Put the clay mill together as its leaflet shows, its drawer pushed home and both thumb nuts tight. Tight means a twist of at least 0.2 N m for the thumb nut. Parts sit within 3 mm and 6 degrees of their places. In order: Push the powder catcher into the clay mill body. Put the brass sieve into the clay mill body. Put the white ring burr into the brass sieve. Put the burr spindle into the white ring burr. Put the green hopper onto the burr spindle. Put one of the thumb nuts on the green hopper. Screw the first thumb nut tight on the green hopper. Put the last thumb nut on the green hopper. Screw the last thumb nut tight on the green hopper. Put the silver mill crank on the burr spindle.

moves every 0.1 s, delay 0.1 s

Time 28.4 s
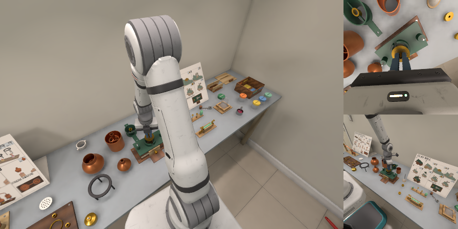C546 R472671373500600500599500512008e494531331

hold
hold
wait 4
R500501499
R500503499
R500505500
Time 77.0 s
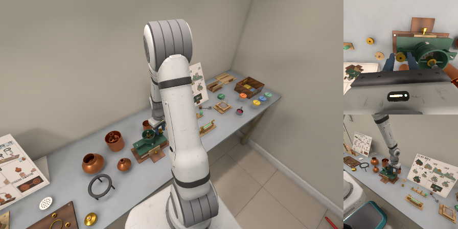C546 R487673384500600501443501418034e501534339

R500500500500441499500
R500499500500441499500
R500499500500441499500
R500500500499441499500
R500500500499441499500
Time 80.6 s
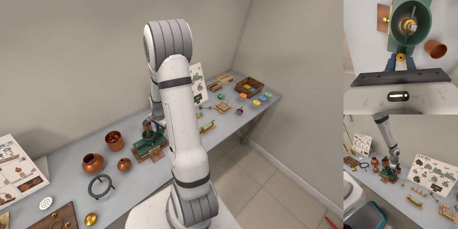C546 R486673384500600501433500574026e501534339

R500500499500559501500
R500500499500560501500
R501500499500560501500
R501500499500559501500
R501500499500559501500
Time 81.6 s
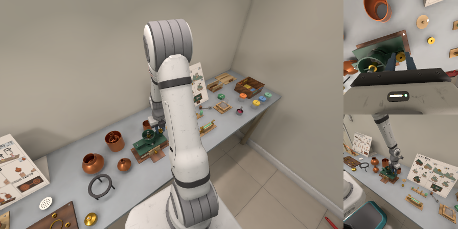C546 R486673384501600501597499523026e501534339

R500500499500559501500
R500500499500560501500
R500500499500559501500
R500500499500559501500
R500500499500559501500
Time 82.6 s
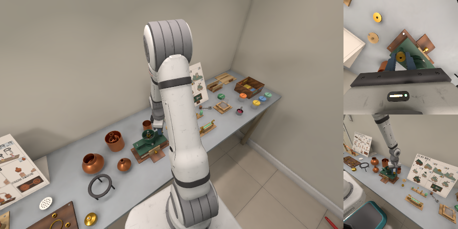C546 R486673384500600500474500404026e501534340

R500500499500559501500
R500500499500556501510
R500500499500538500508
R500500499500513500500
R500500500500481500500
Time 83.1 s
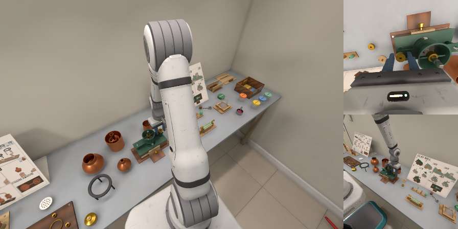C546 R486673384500600501416501446034e501534340

R500500500500456500500
R500499500500444499500
R500499500500441499500
R500500500500441500500
R501500500500441500500
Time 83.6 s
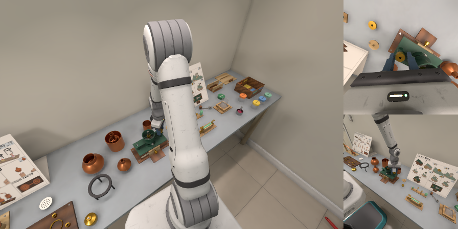C546 R486673384501600500480501402034e501534340

R501500500500441499500
R500499500500441499500
R499500500500441499500
R500500500500441500500
R500500500500441500500
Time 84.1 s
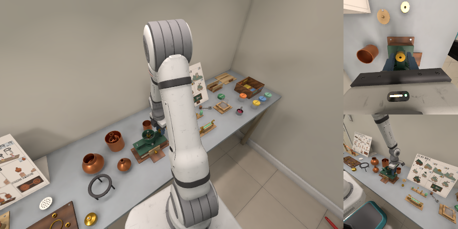C546 R486673384500600501581500441034e501534340

R501499500500441499500
R500499500500441499500
R500500500500441499500
R500500500500441499500
R500500500500441499500
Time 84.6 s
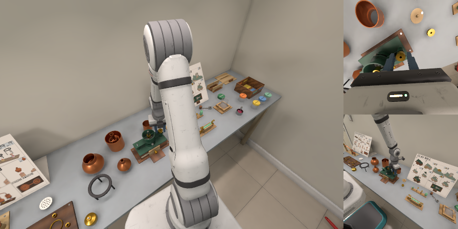C546 R487673384501600501592499540034e501534339

R500499500500441499500
R500500500500441499500
R500500500500441499500
R500500499500441499500
R500499500500442500500
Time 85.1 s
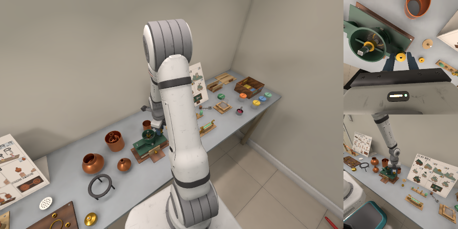C546 R486673384501600501512499599034e501534339

R500499500500442500500
R500500500500441499500
R500500500500441499500
R500500500500441499500
R501500500500441499486
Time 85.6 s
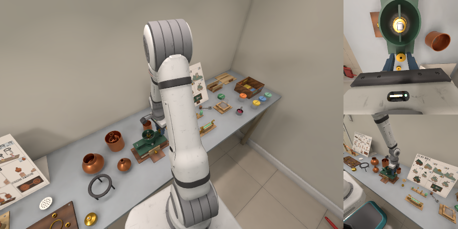C546 R486673384500600501421500562034e501534339

R500500499500441500500
R500499500500445500500
R500499499500464500500
R500499499500485500500
R500499500500498500491
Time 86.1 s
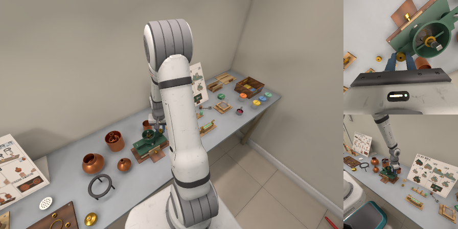C546 R486673384500600501400500492026e501534339

hold
hold
R500499500500500500500
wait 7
R500498499500523500500
R500498499500546500500
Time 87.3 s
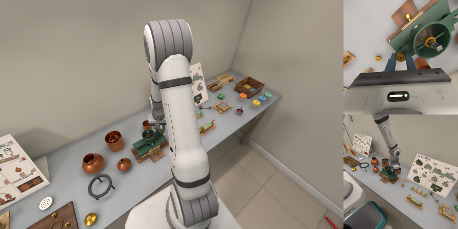C546 R486673384500600501400500494026e501534339

R500499500500558501500
R500499500500558501500
R500499499500559501500
R501499499500559501500
R501499499500559501500
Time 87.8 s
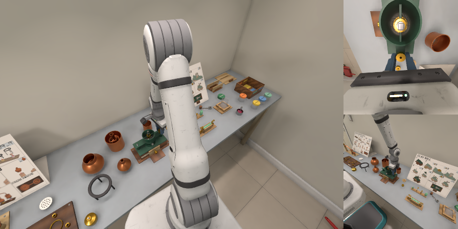C546 R486673384500600501451499587026e501534339

R501499499500559501500
R501499499500559501500
R501499499500559501500
R501499499500559501500
R501499499500559501500
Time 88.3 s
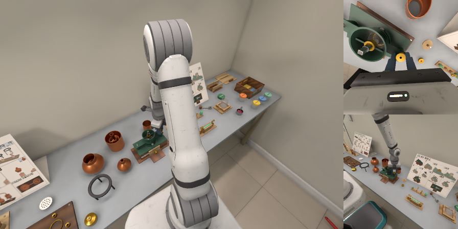C546 R486673384500600501550499587026e501534339

R501499499500559501500
R501499499500559500500
R501499498499559501500
R501499498499559501500
R500499498500559501500
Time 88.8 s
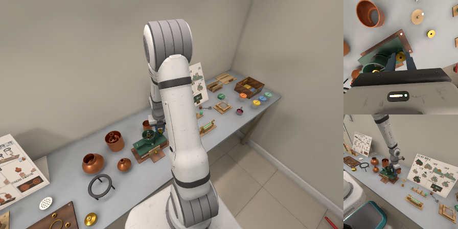C546 R487673384500600501600500502026e501534339

R500499498500559501500
R500499498500559501500
R500499498499559501500
R500499498500559502500
R500499499500559502500
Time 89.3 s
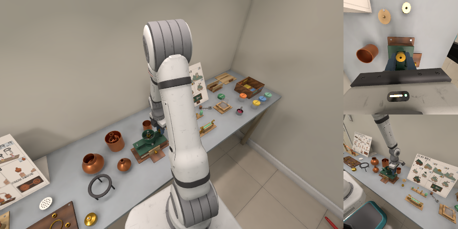C546 R487673384501600501561500421026e501534339

R500499499500559501500
R500499499500559501500
R500499499500559501500
R500499499500559501500
R500499499500559501500
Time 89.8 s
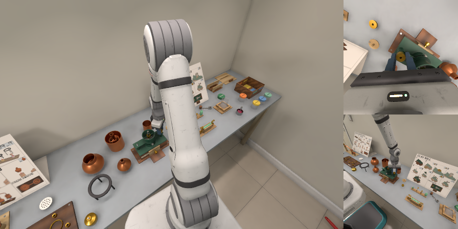C546 R487673384500600501453501412026e501534340

R500499499500555501510
R500499499500536500508
R500499499500512500500
R500499500500481500500
R500500500500457500500
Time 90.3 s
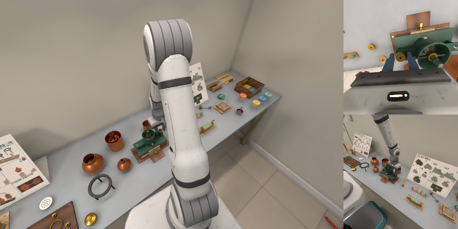C546 R486673384500600501421501439034e501534339

R500500500500444499500
R500500500500441499500
R500500500500441500500
R500500500500441500500
R500499500500441499500
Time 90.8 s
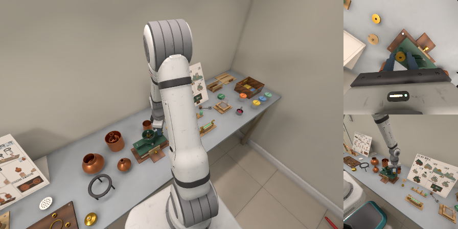C546 R486673384500600501500501400034e501534339

R500499500500441499500
R500499500500441499500
R501500500500441499500
R500500500500441499500
R500500500500441499500
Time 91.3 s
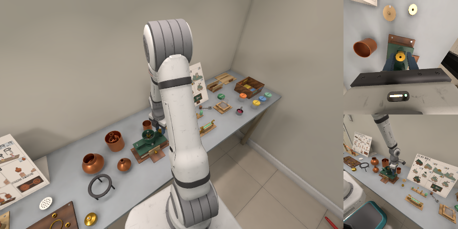C546 R487673384501600501591500458034e501534339

R500500500500441500500
R500499500500441500500
R500499500500441499500
R500500500500441499500
R500500499500441499500
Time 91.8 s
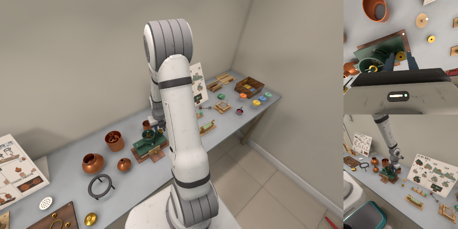C546 R486673384500600501582499557034e501534339

R500500500500441499500
R500499500500441499500
R500500500500441499500
R500500500500441499500
R500500500500441499500
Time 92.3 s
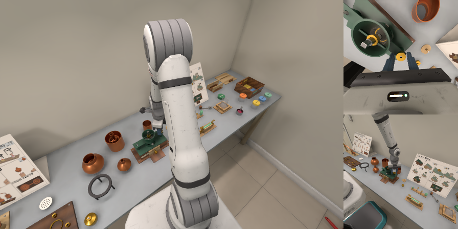C546 R486673384500600501503499600034e501534339

R500499500500441500500
R500499500500441500500
R501500500500442500500
R500500500500442499486
R500500500500441499500
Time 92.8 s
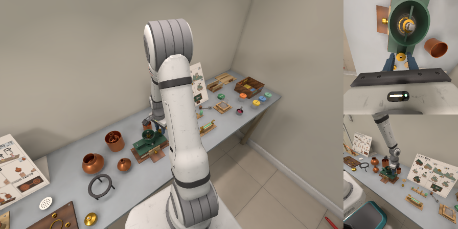C546 R487673384500600500411500545034e501534339

R500499500501444500500
R500499500500464500500
R500500500500486500500
hold
R500500500500500500492
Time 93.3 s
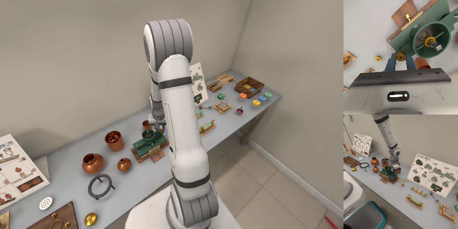C546 R486673384500600501400500493026e501534339

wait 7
R500501500500523500500
R500501500500546500500
R500501500500558501500
R500501500500559501500
R501501499500559501500
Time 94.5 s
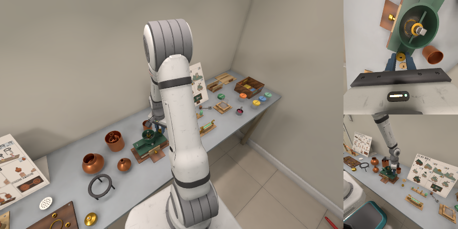C546 R486673384500600501420500560026e501534339

R501501499500559501500
R501501499500560501500
R501501499500560501500
R501501499500559500500
R501501499500559500500
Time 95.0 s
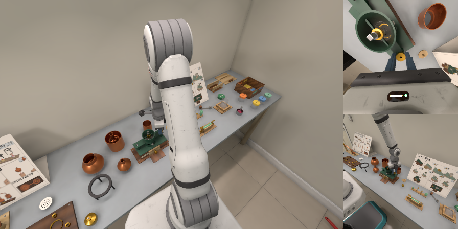C546 R486673384500600501500499600026e501534339

R501501499500559501500
R501501499500559501500
R501501499500560501500
R501501498499560501500
R501501498499559501500
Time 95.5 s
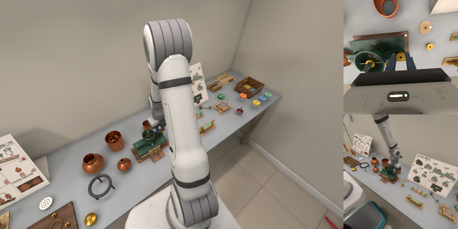C546 R486673384501600501591499541026e501534339

R501501498499559501500
R500501498499559501500
R500501498499559501500
R500501498500559501500
R500501498500560501500
